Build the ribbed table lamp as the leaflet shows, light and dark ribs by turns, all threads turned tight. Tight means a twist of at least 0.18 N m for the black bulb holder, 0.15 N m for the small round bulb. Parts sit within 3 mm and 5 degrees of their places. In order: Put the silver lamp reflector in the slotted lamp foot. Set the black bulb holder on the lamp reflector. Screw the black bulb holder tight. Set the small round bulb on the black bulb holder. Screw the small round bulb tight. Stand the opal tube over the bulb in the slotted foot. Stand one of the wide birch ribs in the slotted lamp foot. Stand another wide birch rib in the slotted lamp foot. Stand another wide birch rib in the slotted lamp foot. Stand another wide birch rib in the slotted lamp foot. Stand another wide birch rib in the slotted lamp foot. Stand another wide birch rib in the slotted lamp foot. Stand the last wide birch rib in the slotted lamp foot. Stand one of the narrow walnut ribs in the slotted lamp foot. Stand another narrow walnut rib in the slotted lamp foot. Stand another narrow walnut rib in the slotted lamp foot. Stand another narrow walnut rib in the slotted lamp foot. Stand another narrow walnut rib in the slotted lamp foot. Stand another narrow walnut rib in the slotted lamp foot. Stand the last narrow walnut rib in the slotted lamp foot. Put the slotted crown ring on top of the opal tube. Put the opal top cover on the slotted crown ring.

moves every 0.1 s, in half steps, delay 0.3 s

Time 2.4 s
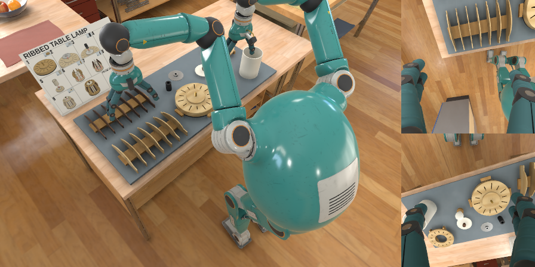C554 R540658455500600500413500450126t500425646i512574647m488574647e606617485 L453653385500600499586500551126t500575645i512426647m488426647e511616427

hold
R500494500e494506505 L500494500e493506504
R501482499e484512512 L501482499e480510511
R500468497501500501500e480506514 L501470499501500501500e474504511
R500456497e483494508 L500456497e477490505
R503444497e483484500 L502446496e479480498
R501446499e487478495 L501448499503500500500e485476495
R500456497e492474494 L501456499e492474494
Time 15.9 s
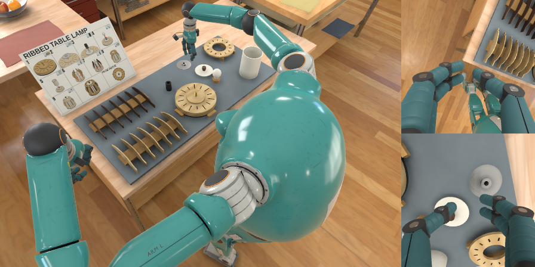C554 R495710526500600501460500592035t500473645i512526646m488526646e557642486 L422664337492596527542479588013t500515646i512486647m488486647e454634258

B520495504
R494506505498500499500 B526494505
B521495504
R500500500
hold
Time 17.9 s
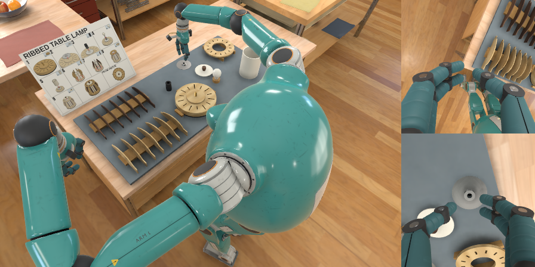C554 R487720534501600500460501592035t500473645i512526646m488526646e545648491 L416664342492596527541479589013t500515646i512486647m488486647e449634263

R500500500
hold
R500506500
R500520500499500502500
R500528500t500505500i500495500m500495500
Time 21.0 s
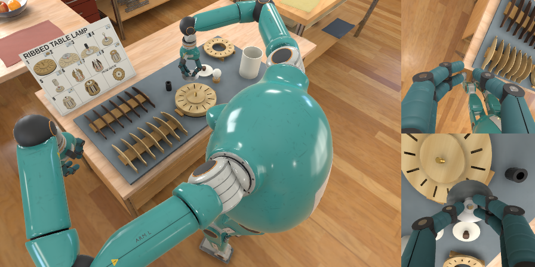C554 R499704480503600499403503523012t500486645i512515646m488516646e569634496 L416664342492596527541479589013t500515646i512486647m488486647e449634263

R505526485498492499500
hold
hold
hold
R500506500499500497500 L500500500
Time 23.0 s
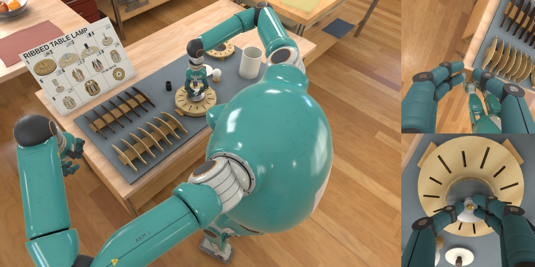C554 R503718466503600500400503500012t500485645i512515646m488516646e566640496 L416664342492596527541479589013t500515646i512486647m488486647e449634263

R499494502t500497500i500503500m500503500
R499464502t500496500i500504500m500504500
R494434506500492500500t500495500i500504500m500504500
R470432528501464498500t500490500i500509500m500509500
R443448551501436498500t500492500m500507500
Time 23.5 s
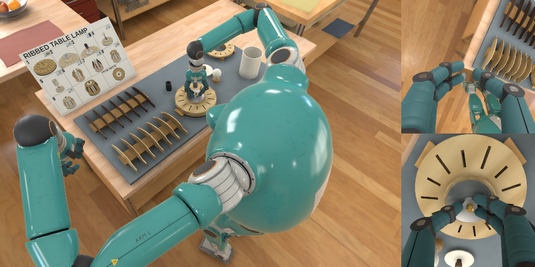C554 R503717466503600500400503500018t500482645i512517646m488518646e567639496 L416664343492596527541479589013t500515646i512486647m488486647e449634263

R419484555498420499500
R402518554497416501500
R398526553497412503500e422524481
R405522553498414506500e427518478
R427536541500434506500
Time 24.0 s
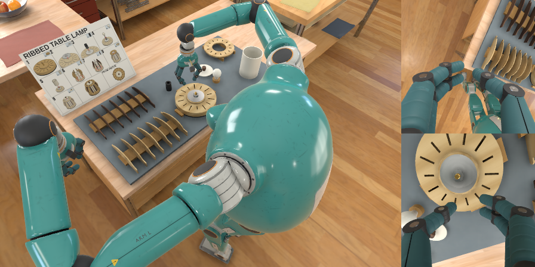C554 R489705477504600500412503452037t500473646i512526646m488527647e555638495 L416664342492596527541479589013t500515646i512486647m488486647e449634263

R454554525501458504500
R477536513501478503500
R492512504
hold
hold
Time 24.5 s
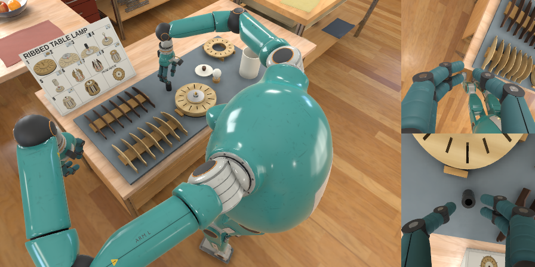C554 R469715488501600499454499411037t500472646i512527646m488527647e541645490 L416664342492596527541479589013t500515646i512486647m488486647e449634263

R502516501502500501500
R502528501
R503532499502500501500
R502528501t500504500i500496500m500496500
R500520500t500505500m500495500
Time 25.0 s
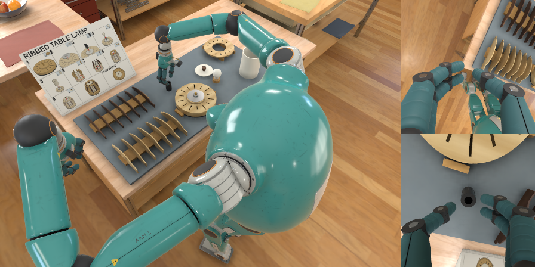C554 R469718488501600500456500410037t500472646i512527646m488527647e541646490 L416664342492596527541479589013t500515646i512486647m488486647e449634263

R500512500t500505500i500496500
Rt500505500i500496500m500495500
Rt500505500i500496500m500495500
Rt500505500i500496500m500495500
Rt500505500i500496500m500495500
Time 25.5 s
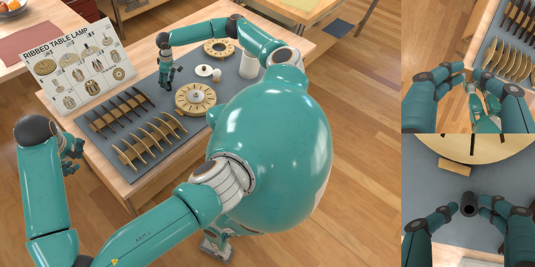C554 R469723488500600500456501410029t500477646i512523646m488523646e541649489 L416664342492596527541479589013t500515646i512486647m488486647e449634263

Rt500501500i500496500m500499500
Rt500502499i500499500
R500494500t500507497i500497498m500495498
R502464501500498500500t500512495i500493497m500491497
R505430497499490502500t500512496
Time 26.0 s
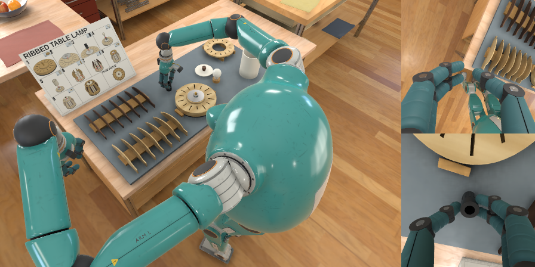C554 R469723488500600500456501410021t500480646i512519647m488519647e541649489 L416664342492596527541479589013t500515646i512486647m488486647e449634263

R526416485499458504500i500492498m500491497
R547422473499424504500e554450522
R555452468499408502500t500511496i500491498m500490497e551462517
R554480463501404498500t500512495i500490497e542480512
R554492465501402496500e537488510
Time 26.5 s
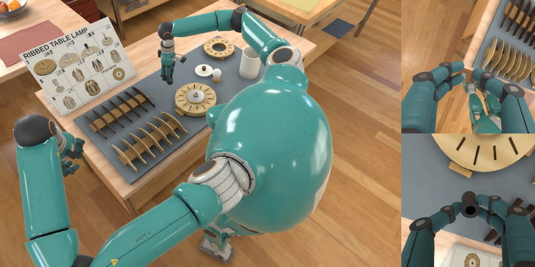C554 R475707485498600500485499401019t500483645i512519646m488518646e549639493 L416664342492596527541479589013t500515646i512486647m488486647e449634263

R555490468499402497500e539488509
R556478466496402501500e546482507
R559470463495402503500e549478506
R559480461498402499500e540482505
R552498463504408499500e528490503
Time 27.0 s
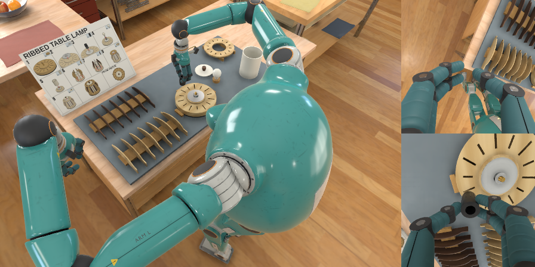C554 R490701475499600498571499430018t500483645i512519646m488518647e561634496 L416663343492596527541479589013t500515646i512486647m488486647e449634263

R537522472506432500500
R523542482504458499500
R509534492501482498500
hold
R500500500500500500500
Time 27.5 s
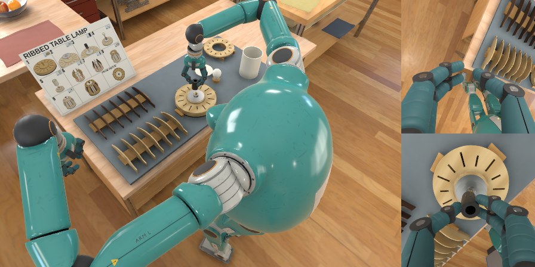C554 R502705466501600501600499495018t500483645i512519646m488518647e568634496 L416664342492596527541479589013t500515646i512486647m488486647e449634263

hold
R500500500
R497504501499500497500
R496508501500498494500
R498512499
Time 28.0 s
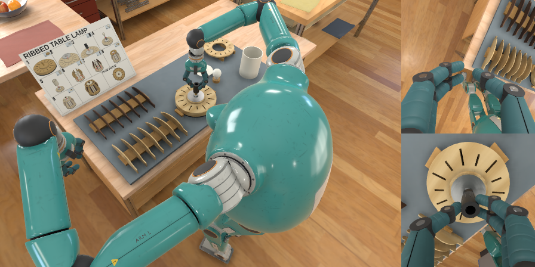C554 R502705466501600501600499496018t500483645i512519646m488518647e568634496 L416664342492596527541479589013t500515646i512486647m488486647e449634263

R500512500
R500514500
R500514500500508500500
R499508502500548500500
R501502503500588500500
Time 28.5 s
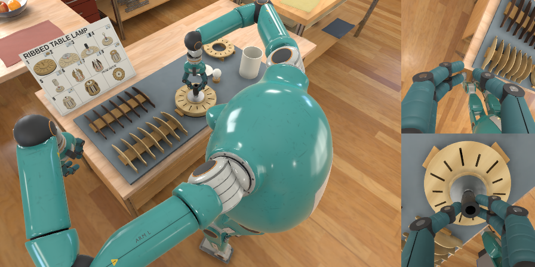C554 R502709466504600500600496496018t500483645i512519646m488518647e565636496 L416664342492596527541479589013t500515646i512486647m488486647e449634263

R501502503500608500500
R501502503498612499500e508496501
R502502501498612499500
R502502501500612500500
R502502501500610500500
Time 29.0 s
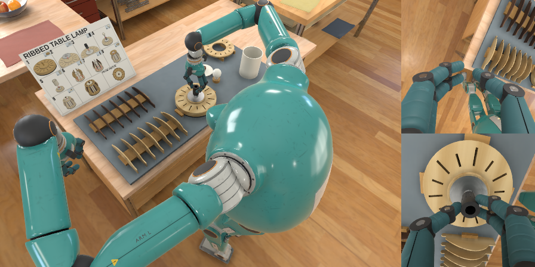C554 R502709467503600497562496421018t500483645i512519646m488518646e567637496 L416664342492596527541479589013t500515646i512486647m488486647e449634263

R502502501498610499500t500511496m500490496
R501502498498612499500
R501502498498612499500e506496500
R501502498500612500500
R501502498500610500500
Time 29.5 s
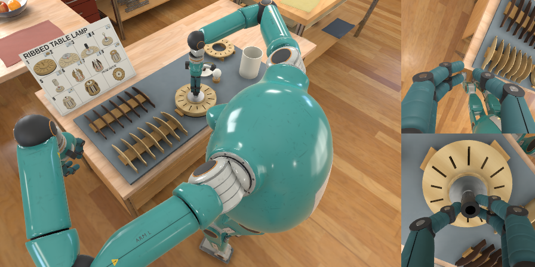C554 R503709467499600496462496408018t500483645i512519646m488517646e570637497 L416664342492596527541479589013t500515646i512486647m488486647e449634263

R501502498498610499500
R501502498498612499500
R499502497500612500500
R499502497500612500500e496498501
R498502499500612500500
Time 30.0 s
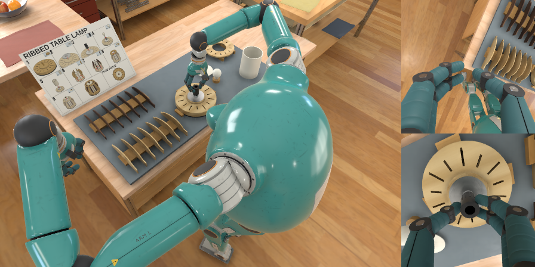C554 R503709466497600499403497477018t500483645i512519646m488517646e571637497 L416664342492596527541479589013t500515646i512486647m488486647e449634263

R498502499500610500500
R498502499500610500500
R498502499500612500500
R498502499500612500500
R498502499500612500500e490504499
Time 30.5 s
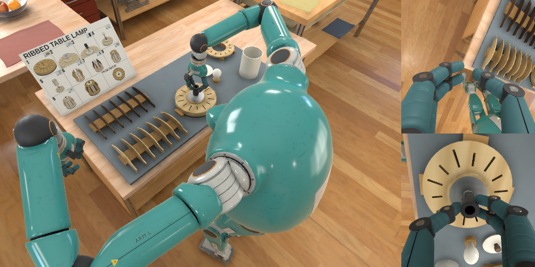C554 R503709466497600503432496573018t500482645i512518646m488517646e570638497 L416664342492596527541479589013t500515646i512486647m488486647e448634263

R497502501498612499500
R497502501498610499500
R497502501501610498500
R497502501501602498500
R499502502500564500500
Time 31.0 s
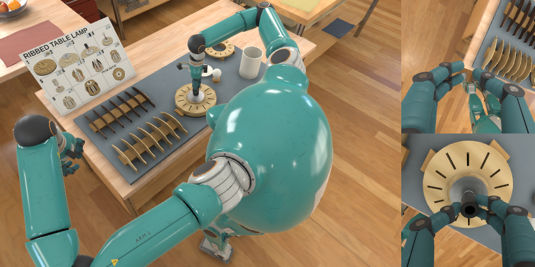C554 R502709465500600503530497595018t500482645i512518646m488517646e568640496 L416664342492596527541479589013t500515646i512486647m488486647e449634263

R500502500
R500502500500504500500
hold
hold
R500502500500498500500t500509497i500493497m500493498
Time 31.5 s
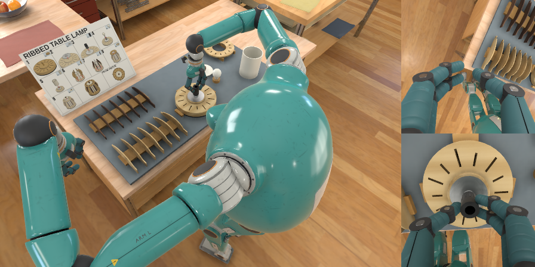C554 R502709466502600503572496569018t500482645i512519646m488517646e567642496 L416664342492596527541479589013t500515646i512486647m488486647e449634263

R500502500500496500500t500503499i500497499m500498499
R500502500500494500500t500499500i500501500m500501500
R500502500500488500500t500498500i500502500m500502500
R502500501500450500500t500497500i500503500m500503500e502490501
R502500501500410500500t500496500i500503500m500504500
R500498500499394502500m500503500
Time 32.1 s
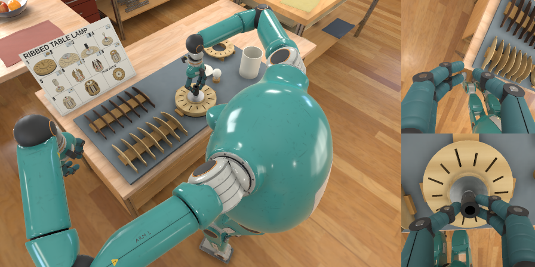C554 R502710466502600503569496572021t500481645i512520646m488519646e567642496 L416664342492596527541479589013t500515646i512486647m488486647e449634263

R503500499499392502500t500497500i500501500
R503498499500390500500m500501500
R502498501500390500500m500501500e506488500
R499498502499392502500t500499500
R501500503500390500500i500501500
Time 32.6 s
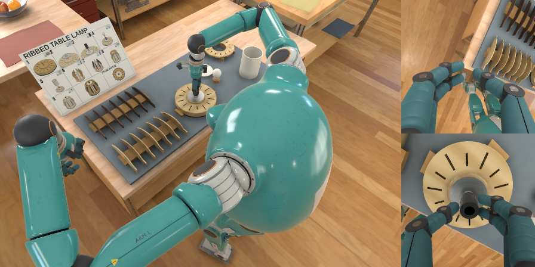C554 R503710465499600503491497600028t500477645i512523646m488522646e568640497 L416664342492596527541479589013t500515646i512486647m488486647e449634263

R502502501500390500500
R499500502500392500500
R499498502500390500500
R499498502500390500500e500490500
R499498502500390500500
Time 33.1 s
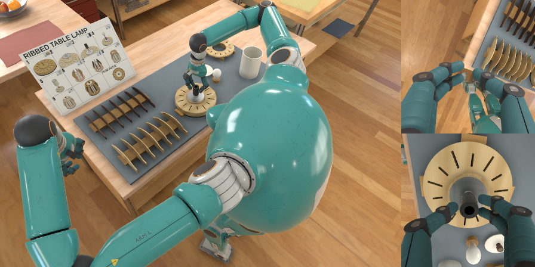C554 R503709466498600500410498543030t500476645i512523646m488523646e570638497 L416664342492596527541479589013t500515646i512486647m488486647e449634263

R499498502502392501500
R500500500502392501500
R500500500502390501500
R497500501500390500500
R497500501500390500500e492494499
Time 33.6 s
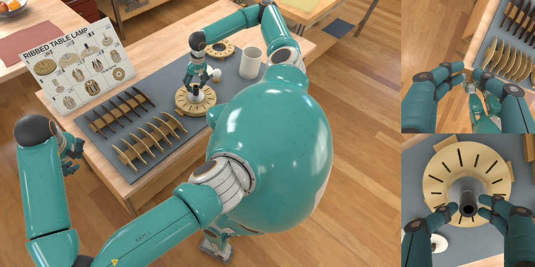C554 R503709466499600499418498443030t500476645i512524646m488523646e570637497 L416664342492596527541479589013t500515646i512486647m488486647e449634263

R498500499502390501500
R500498500502390501500
R500500500502392501500
R498500499500392500500
R499500497500390500500
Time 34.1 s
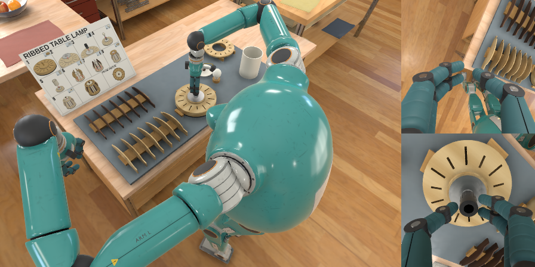C554 R502709466501600499508499400030t500476645i512524646m488523646e568637496 L416664342492596527541479589013t500515646i512486647m488486647e449634263

R498500499501390503500e496492499
R500500500501390503500
R501500498500390500500
R501502498500392500500
R500500500500400500500t500504500i500497500m500497500
